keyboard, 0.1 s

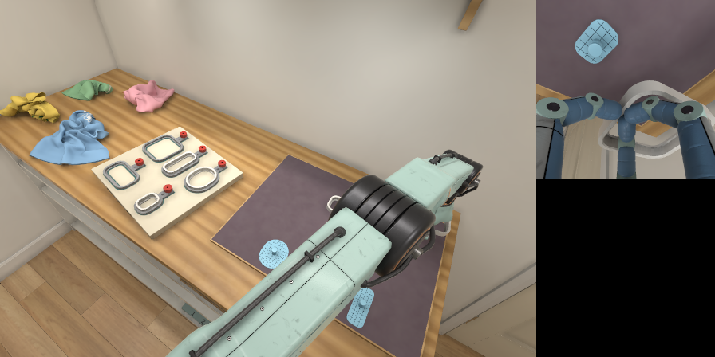R 467 644 446, 21 97 11, 41 -19 89, 2, tips 0 -13 132, 5 4 132, -6 5 132. Base. Camera 1551, 3 72 69, 100 -4 0

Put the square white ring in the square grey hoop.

> r1 z8
